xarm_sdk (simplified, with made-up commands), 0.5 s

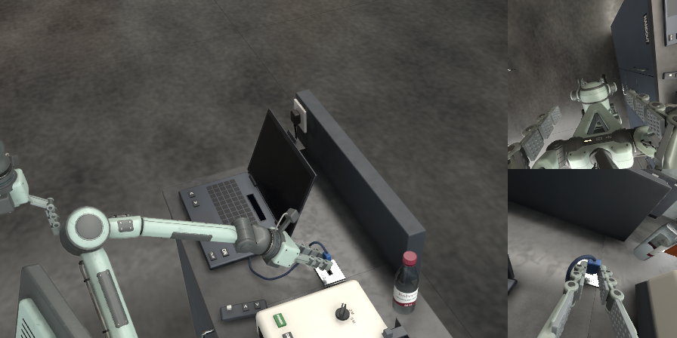R 357 -662 62, 3 -75 -66, -99 -12 10, 21. L 406 -37 313, 0 0 -100, 0 -100 0, 116. Camera -595 -290 1204, 75 -18 -64, -29 -96 -7
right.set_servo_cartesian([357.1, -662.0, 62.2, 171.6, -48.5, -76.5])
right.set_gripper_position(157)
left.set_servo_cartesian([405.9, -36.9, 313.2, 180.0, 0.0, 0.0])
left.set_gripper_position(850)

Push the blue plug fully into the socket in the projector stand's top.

right.set_servo_cartesian([356.6, -668.5, 62.4, 180.0, -49.9, -86.6])
right.set_gripper_position(2)
left.set_servo_cartesian([405.7, -37.0, 313.2, 180.0, 0.0, 0.0])
